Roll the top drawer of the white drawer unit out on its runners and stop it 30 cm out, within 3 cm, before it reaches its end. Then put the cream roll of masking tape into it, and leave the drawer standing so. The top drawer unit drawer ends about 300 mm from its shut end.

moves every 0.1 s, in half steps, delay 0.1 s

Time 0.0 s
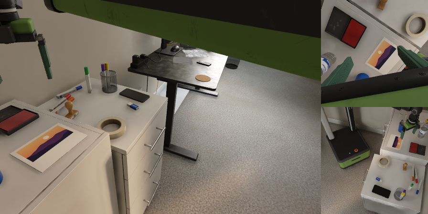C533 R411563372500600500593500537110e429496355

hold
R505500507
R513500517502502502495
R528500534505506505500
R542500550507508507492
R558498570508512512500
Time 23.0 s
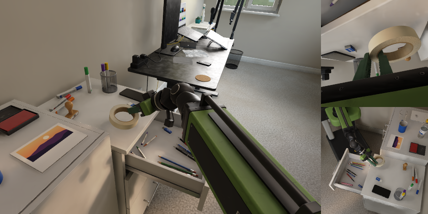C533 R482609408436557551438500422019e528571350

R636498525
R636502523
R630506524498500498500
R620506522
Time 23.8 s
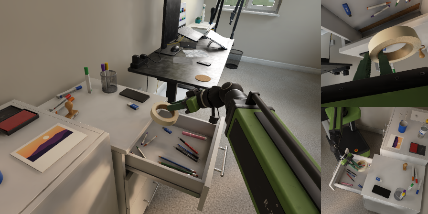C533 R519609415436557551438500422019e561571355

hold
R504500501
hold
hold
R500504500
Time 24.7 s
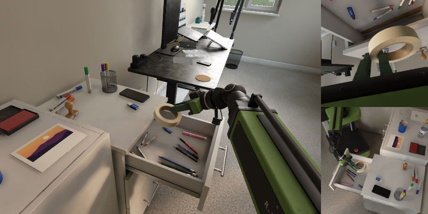C533 R522612415436557551438500422019e563573356

R500574500e495558505
R500572500e495560503
R500570500e498560502
R500566500e498560502
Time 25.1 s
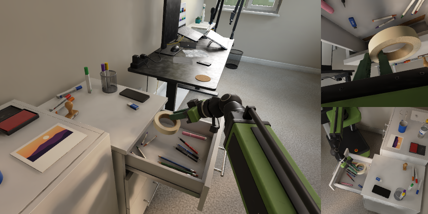C533 R522623415437559551438500422019e563582356

R500566500e498560500
R500564500e500560500
R500564500e500560500
R500564500e500560500
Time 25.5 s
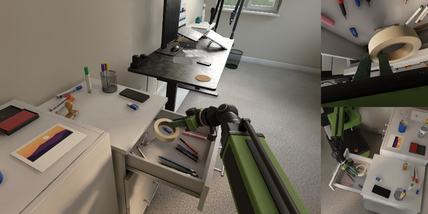C533 R522633415437559551438500422019e563592356

R500560500e500560498
R500550500e503556496
R500532500502500502500
hold
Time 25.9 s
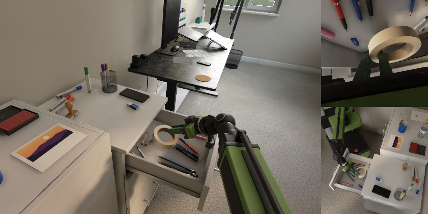C533 R522642415436558551438500422019e563602356

hold
hold
R500502500
R496506501498500498500
R493514503495500495500
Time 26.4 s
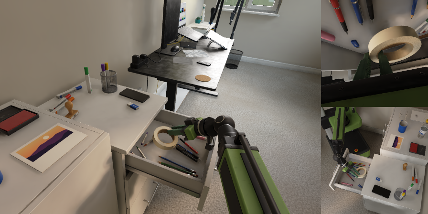C533 R522643415436558551438500422019e563604356

R486526508492500490500
R484538509486500485500
R484546509483500481500
R486548508482500478500
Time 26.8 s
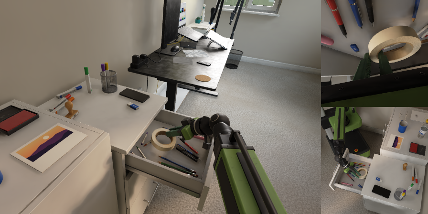C533 R520647416440564548438500422019e560604359

R491544504483500481500
R496536501487500483500
R498526500490500488500
R500518500494500491500
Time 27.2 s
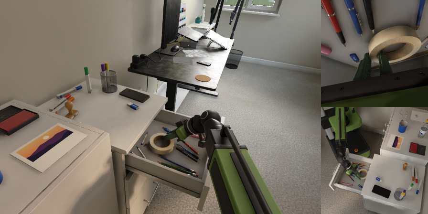C533 R518654417447574542438500422019e554604364

R500510500
R500506500498500498525
hold
hold
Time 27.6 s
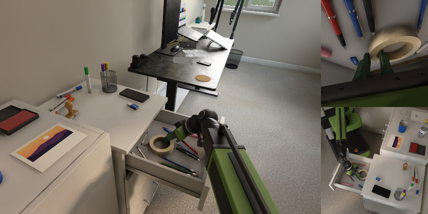C533 R518656417450577540438500422029e553604365

hold
hold
hold
hold
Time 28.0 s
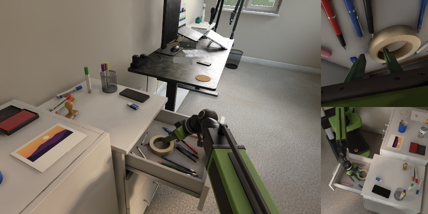C533 R518656417450577540438500422044e552604365

R500498500
R500488500e500490498
R500474500e500474500
R500458500e500458500
R500444500e502448498
R500430500e505444495
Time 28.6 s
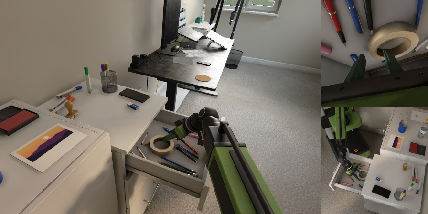C533 R518653417450576540438500422044e553601365

R500428500e505440495
R500430500e503440494
R500434500e500440498
R500432500e500440498
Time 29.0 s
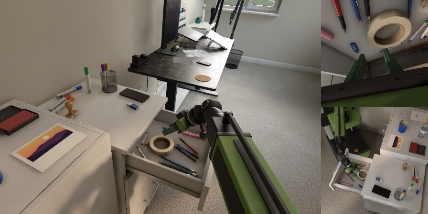C533 R518642417449575541438500422044e553592365

R500434500e500440500
R500434500e500440500
R500434500e500440500
R500434500e500440500
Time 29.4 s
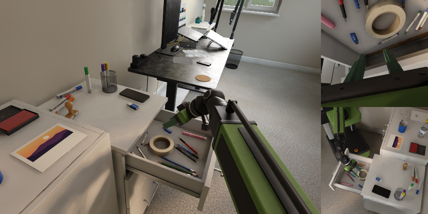C533 R518632417449575541438500422044e553582365

R500434500e500440500
R500436500e500440500
R500442500e497440504
R500452500e495446505
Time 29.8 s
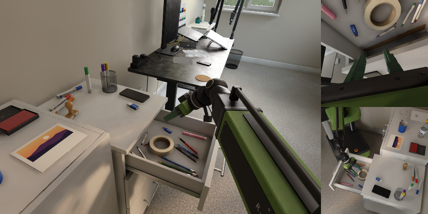C533 R518622417449575541438500422044e553572365

R500468502e495464503
hold
hold
hold
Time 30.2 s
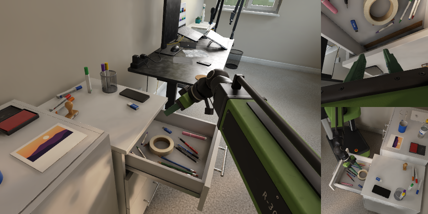C533 R518616417450576540438500422044e553565365

hold
hold
hold
hold
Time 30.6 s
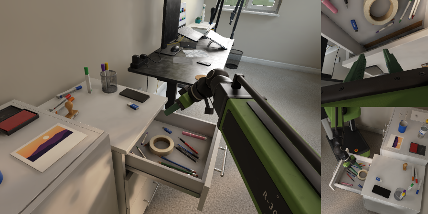C533 R518616417450576540438500422044e553565365

hold
hold
hold
hold
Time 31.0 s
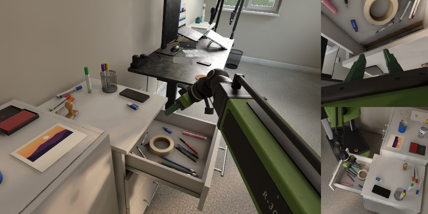C533 R518616417450576540438500422044e553565365

done
